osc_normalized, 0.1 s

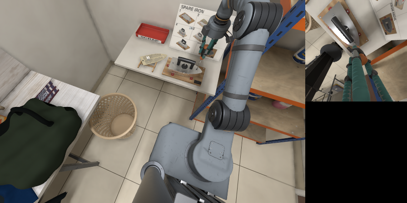R 647 107 224, 0 0 -100, 99 12 0, 38. Base. Camera -6 191 809, 37 14 -92, 36 -93 0

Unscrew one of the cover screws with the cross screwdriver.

[-0.002, -0.001, 0.000, 0.001, 0.002, 0.357, 0.62, 0.000, 0.000, 0.000]
